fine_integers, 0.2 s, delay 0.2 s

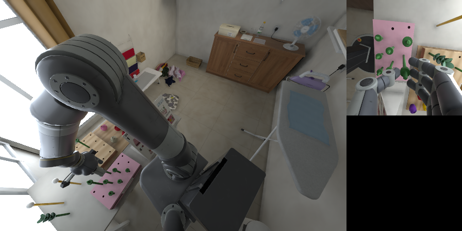R 367 314 1007, 2 2 -100, 95 31 3, 20, tips 0 -21 176, 30 18 177, 0 23 178, -30 18 177. Base. Camera -9 107 1696, 41 -40 -82, -70 -71 0
36706,31354,100713,18354,25359,417,2028,0,-2104,17564,3034,1821,17726,0,2254,17829,-3034,1824,17714,0,0,0

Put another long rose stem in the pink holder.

36590,31312,98852,18345,25358,467,503,0,-1846,17414,3034,1847,17712,0,1861,17689,-3034,1875,17724,-2,-1,2
